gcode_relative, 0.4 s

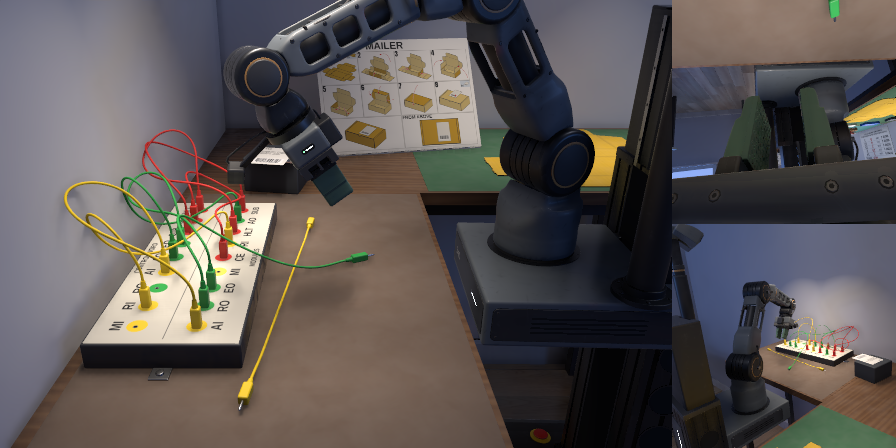R 406 185 159, -51 -17 -84, 30 -95 1, 28. Base. Camera 373 971 442, 4 -92 -40, -100 -4 0

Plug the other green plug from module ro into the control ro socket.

G91 G1 X-10.3 Y-62.6 Z-56.6 A-8.5 B23.5 C4.3 S27.7
